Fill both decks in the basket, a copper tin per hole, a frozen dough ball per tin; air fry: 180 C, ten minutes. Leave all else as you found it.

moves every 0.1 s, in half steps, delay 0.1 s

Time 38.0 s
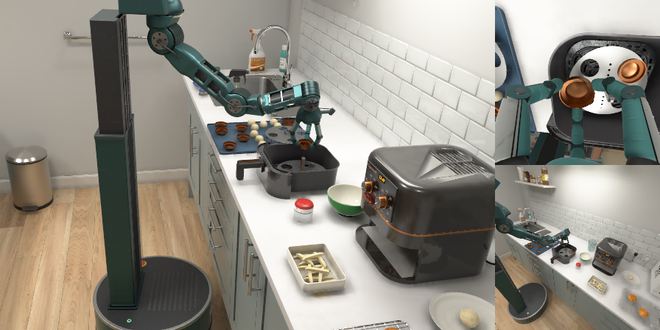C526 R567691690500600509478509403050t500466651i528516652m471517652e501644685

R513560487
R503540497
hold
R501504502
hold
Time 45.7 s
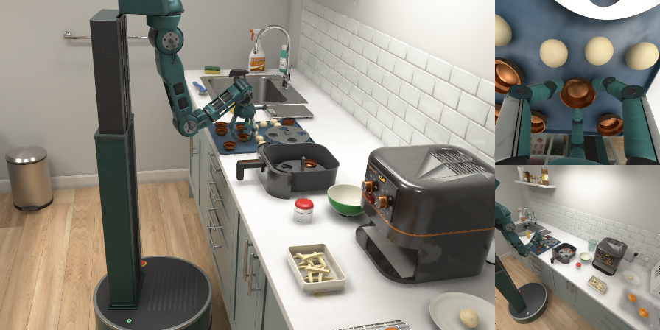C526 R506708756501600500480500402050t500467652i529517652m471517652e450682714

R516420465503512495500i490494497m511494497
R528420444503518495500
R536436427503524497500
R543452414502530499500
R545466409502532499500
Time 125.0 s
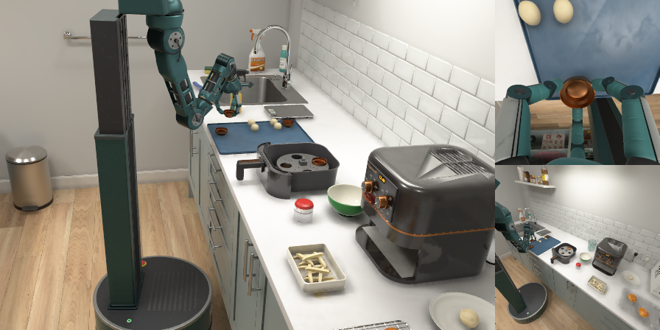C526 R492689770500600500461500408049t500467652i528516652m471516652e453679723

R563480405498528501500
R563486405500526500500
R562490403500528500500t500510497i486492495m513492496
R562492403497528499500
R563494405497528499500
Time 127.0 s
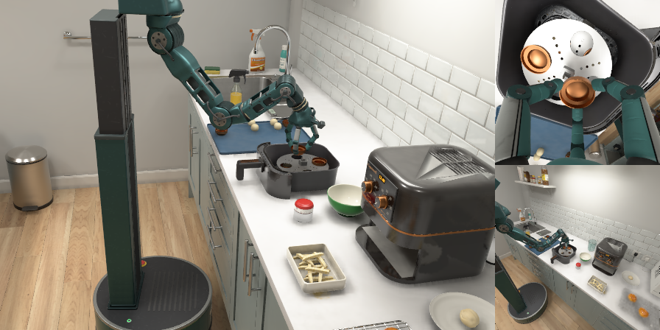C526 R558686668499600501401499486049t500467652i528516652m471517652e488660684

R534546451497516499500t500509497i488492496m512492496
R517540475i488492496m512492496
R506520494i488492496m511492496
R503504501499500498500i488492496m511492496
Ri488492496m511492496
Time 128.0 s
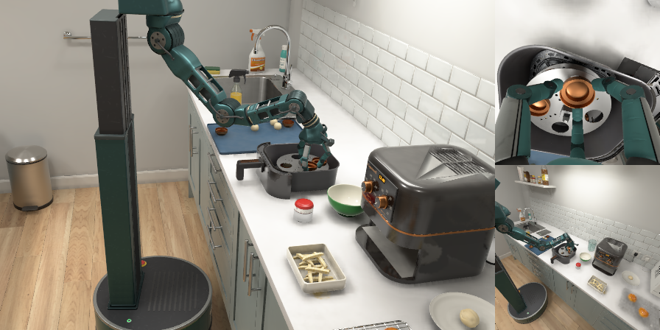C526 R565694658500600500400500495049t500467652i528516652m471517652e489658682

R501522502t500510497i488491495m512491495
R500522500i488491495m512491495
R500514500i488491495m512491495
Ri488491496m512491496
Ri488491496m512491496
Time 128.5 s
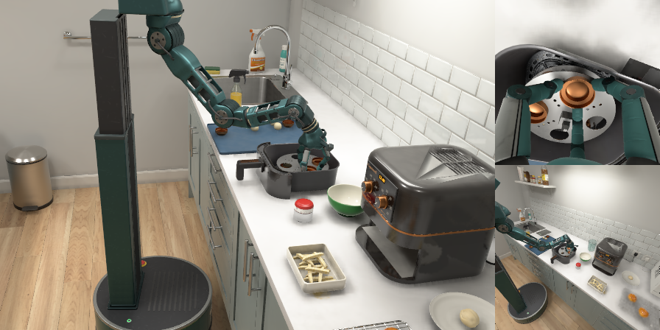C526 R565699659500600500400500495049t500467652i528516652m471516652e488659682

Ri488491496m512491496
Rt500507498i491493497m509493497
Rt500502499i497498499m503498499
Rt500499500i501500500m499500500
Rt500499500i501501500m499501500
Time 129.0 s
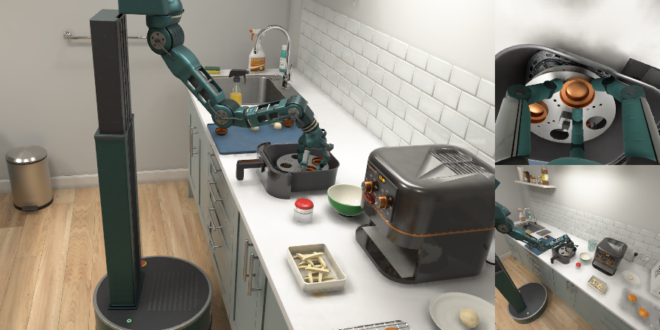C526 R565699659500600500400500495051t500466652i529517652m471517652e488659682

Rt500498500i502501500m498501500
Rt500498500i502501500m498501500
Rt500497500i503502500m497502500
Ri504502500m497502500
Rm497502500
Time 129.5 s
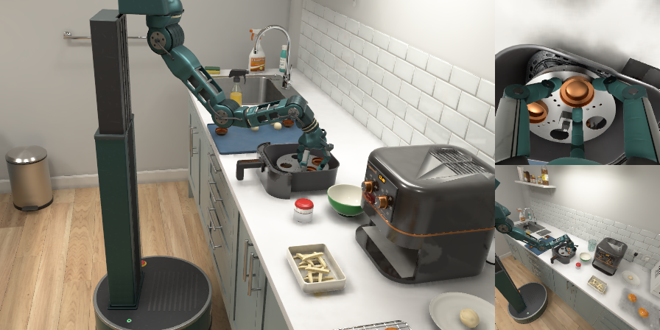C526 R565699659500600500400500495057t500463652i531518652m468518652e488659682

Ri503502500m497502500
hold
hold
R500496500
R497474503i499499500
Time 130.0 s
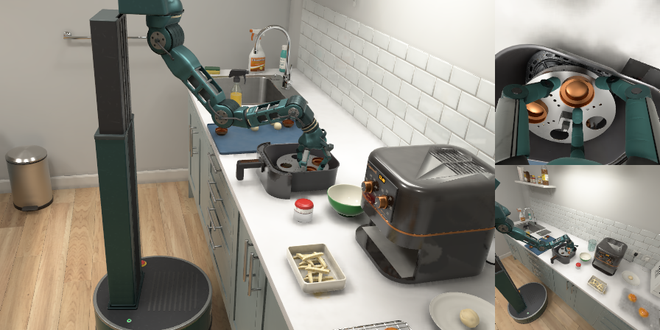C526 R565699659500600500400500495062t500462652i534520652m466520652e488659682

R493450511500498500500i499500500m500500501
R474444536500488500500t500499500
R452454565500480500500
R439472582500476500500i500500501
R435488589501474502500
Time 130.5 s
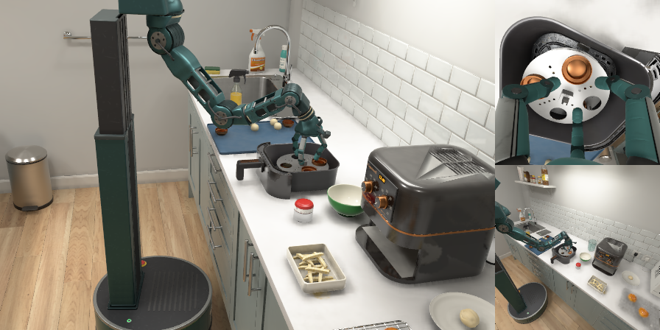C526 R560689666500600500401500487062t500461652i534520652m465520653e487661685

R433498590501472502500
R433500588501472502500
R433502588501472502500
R433502590501472502500
R435500589503472501500
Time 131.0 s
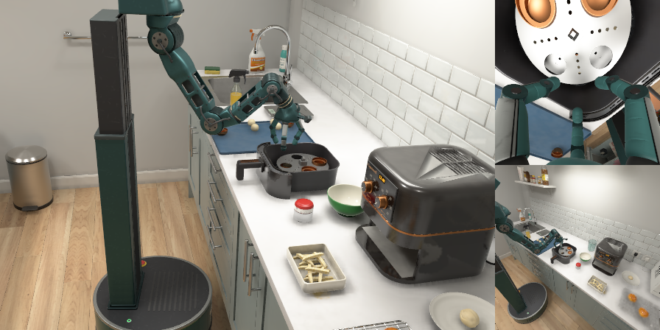C526 R542687689501600499407500464062t500461652i534520653m465520653e476671695

R435500589503472501500
R433500590501474502500
R433502590501474502500
R433502590501472502500
R435502589501472502500
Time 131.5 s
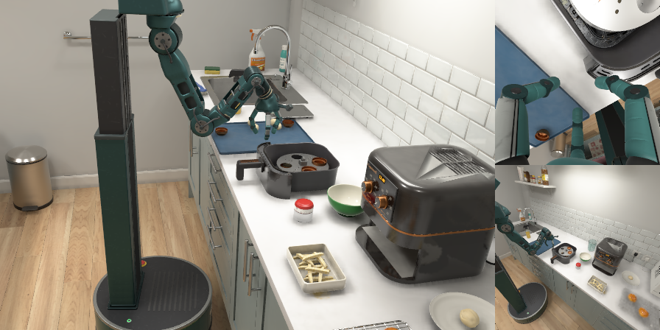C526 R525687713501600499419500442062t500461652i534520653m465520653e465678704

R434502587501474502500
R434504587503474501500
R434506587503472501500
R434508587503472501500
R434510587501474502500
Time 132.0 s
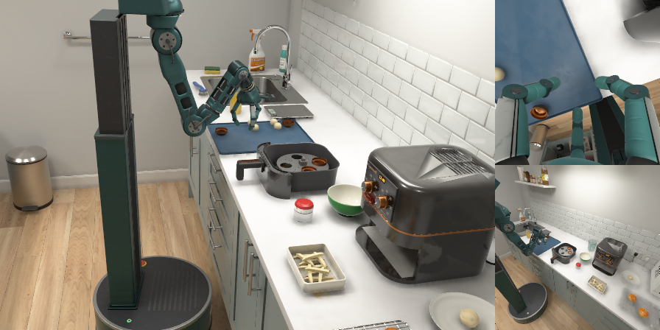C526 R505688739500600500438500422062t500461652i534520653m465520653e453681713

R436512587500474500500
R436518587502474499500
R436524587503474501500
R439536582501476502500
R445546574501478502500
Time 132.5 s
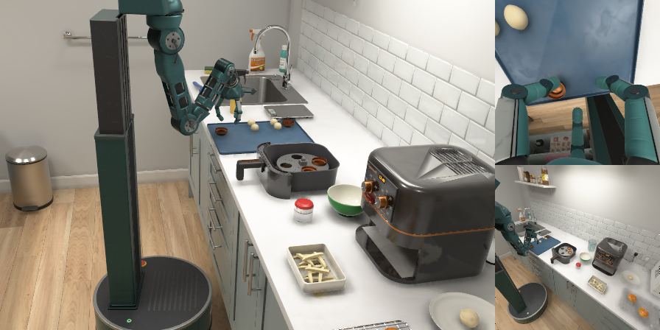C526 R488693762500600499458499409062t500461652i534520653m465520653e445682717

R462552551503484501500
R480550528502490499500
R493532511502496499500
hold
hold
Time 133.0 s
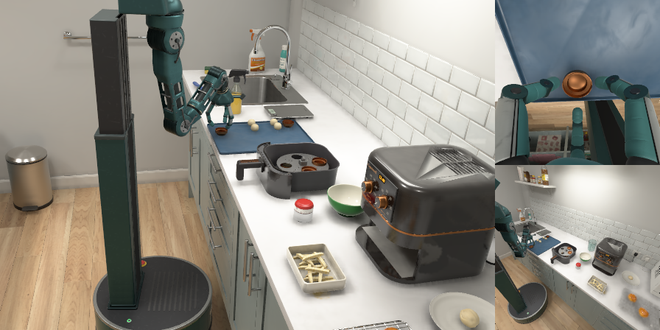C526 R481704772500600499468499405062t500461652i534520653m465520653e440683714

R500500500
R500502500
R500514500
R500526500
R499532498
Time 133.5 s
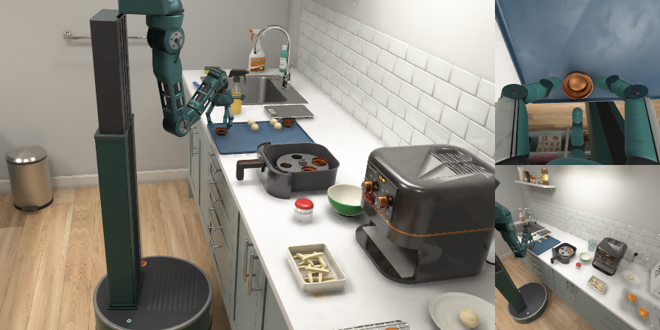C526 R481706772500600500468500405062t500461652i534520653m465520653e439683713

R499528498
R500518500
hold
hold
hold
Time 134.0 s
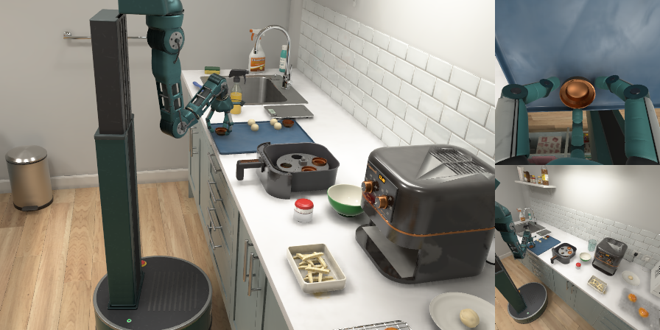C526 R481711772500600500468500405062t500461652i534520653m465520653e437684711

Rt500504501i495497500m505497500
hold
Rt500504501
Rt500503499i496498499m504498499
Rt500509498i490494497m510494497
Rt500513496i484491494m515491494
R500498500t500511497i486492495m514492495
Rt500509497i488493496m512493496
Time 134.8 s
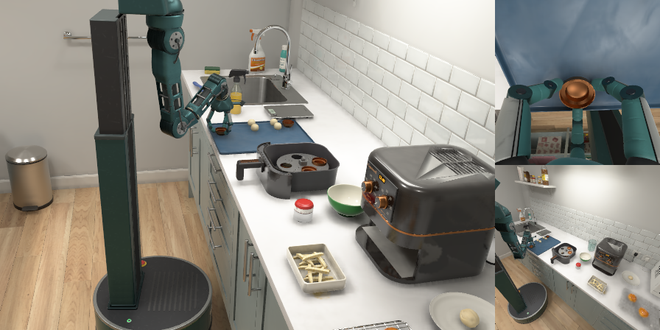C526 R481711772500600500468500405050t500467652i528516652m471517652e437684711

Rt500507498i490494497m509495497
Rt500506498i492495497m508495498
R502484499502500499500m507496498
R502458499503500497500t500505498i493496497
R511434490506500494500i493496498
R528418476512502492500t500506498i492495497m508495497
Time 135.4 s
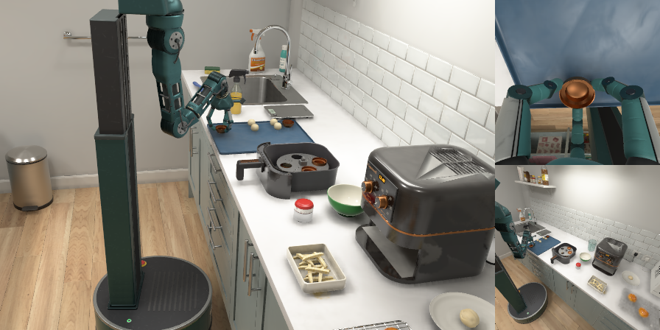C526 R482705772502600502468502405050t500466652i528516652m471517652e439683713

R547420457512502492500t500509497i489493496m511493496
R558434440508502493500t500510497i487492495m513492495
R567450431504504494500t500511497i486492495
R574464425501504496500m514492495
R574474420499504498500
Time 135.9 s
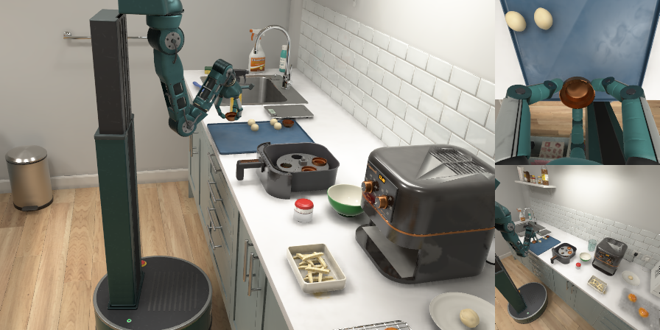C526 R496687758508599510466512407049t500467652i528516652m471517652e449682714

R574482420497504499500
R574488420496506499500
R574492418t500510498i487493496m513493496
R576496418496504499500
R576498418496504499500t500509497i488493496m512493496
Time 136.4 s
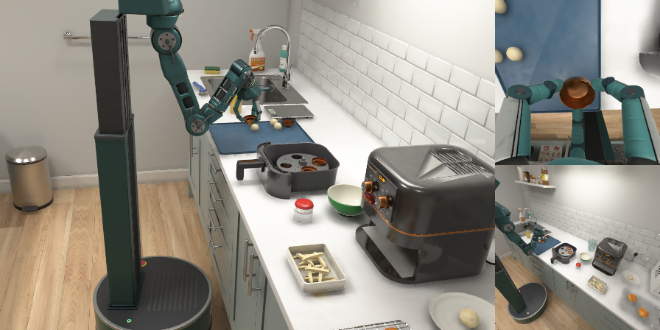C526 R515683736509599508463511408049t500467652i528516652m471517652e463678708

R576498418496506499500t500508497i489494496m511494496
R574500418494506500500t500506498i491495497m509495497
R574500418i492495498m508495498
R574500418496504499500t500507498i491495497m509495497
R576500418496506499500i490494497m510494497
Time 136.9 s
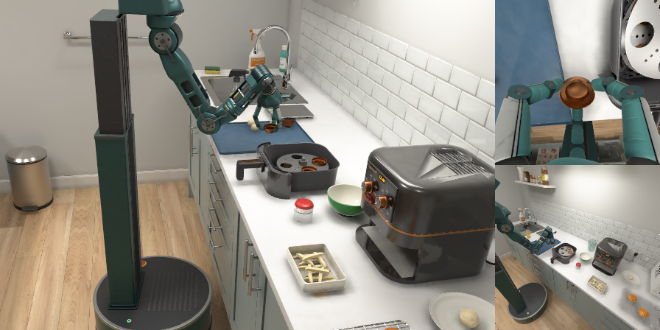C526 R535683714509600504459507409050t500466652i528516652m471517652e476672700

R576500418494506500500
R572508421494504502500
R570524426496504506500
R554540442499502509500
R533552466499502511500i491495497m509495497
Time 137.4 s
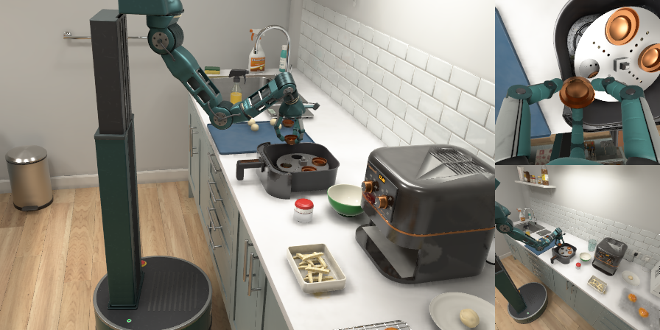C526 R554687693505600500455502411050t500466652i528516652m471517652e488661690

R513544487499502509500
R504522499
hold
hold
R498500501
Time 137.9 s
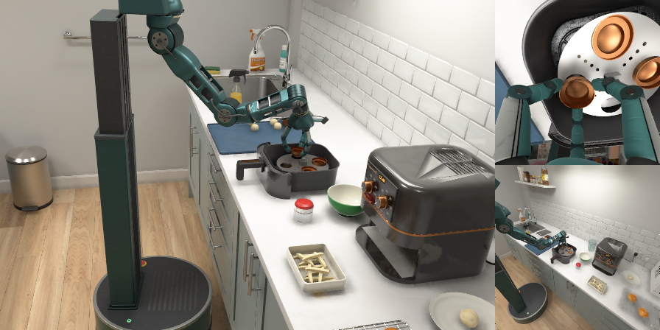C526 R557694690500600500455500411050t500466652i528516652m471517652e489660690

R500506500
R501516504
R501522504
R501524502
R500516500
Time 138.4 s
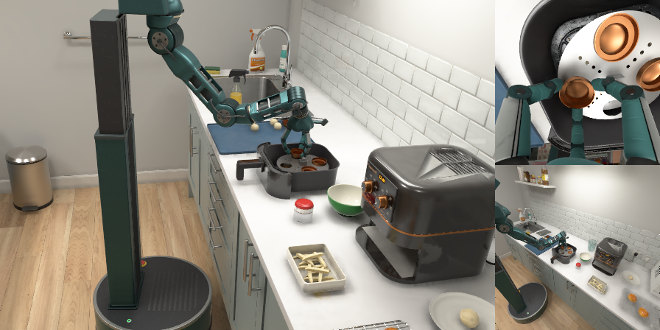C526 R557697690500600500455500411050t500466652i528516652m471517652e488661690

R500508500
hold
hold
Rt500503499i495497499m505497499
Rt500501500i499500500m500500501
Rt500499500i501500500m499501500
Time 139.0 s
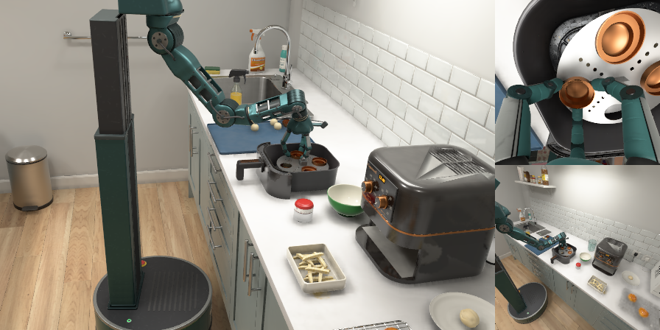C526 R557699690500600500454500411050t500466652i528516652m471517652e488661691

Rt500499500i502501500m498501500
Rt500498500i502501500m498501500
Rt500497500i503501500m497502500
Rt500495500i504502500m496502500
Rt500497500i504503500m495503500
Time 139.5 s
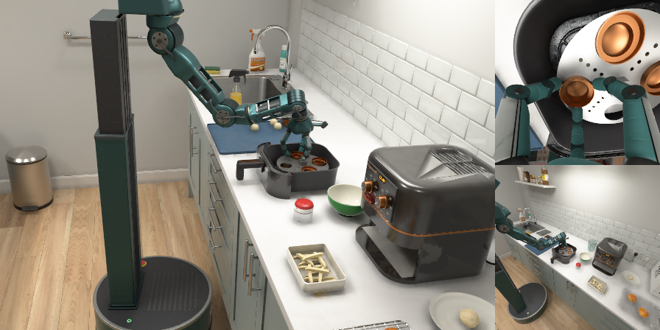C526 R557699690500600500454500411057t500462652i531518652m468518652e488661691

R500500500i504502500
Ri503502500
Rm498501500
Rm499500500
R501486502
R501460502i499500500
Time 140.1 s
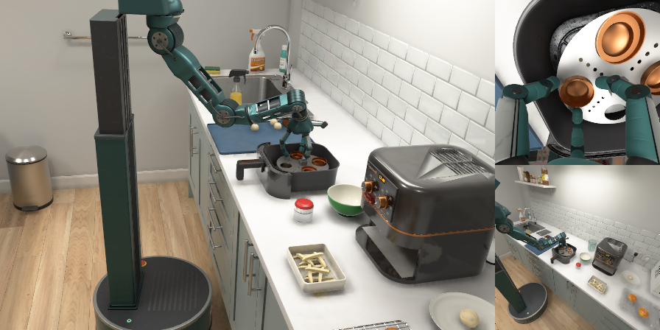C526 R557698691500600500454500411064t500460652i535520652m465520652e488661690

R501438521m501499500
R500430551502502499500
R500444580502504499500
R500470601502506499500
R500492612502508499500
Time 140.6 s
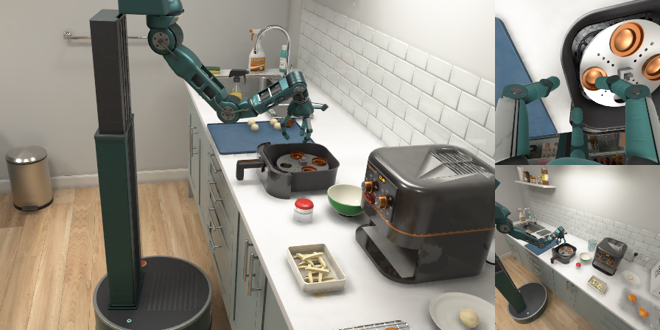C526 R557684706501600501452501412062t500460652i534520652m466520652e492659697

R498500614502508499500
R500500612501508497500
R499500610503508497500
R497500611503506497500
R498500613502506499500
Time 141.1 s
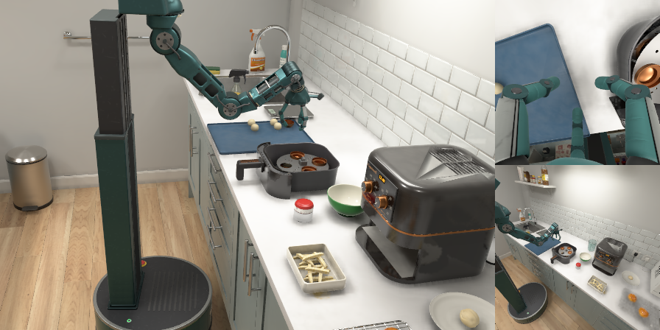C526 R557684736502600502446503416062t500460652i534520652m466520652e490661712

R500500612501508497500
R500500612503508497500
R500502612503506497500
R500504612503506497500
R499510610503508497500
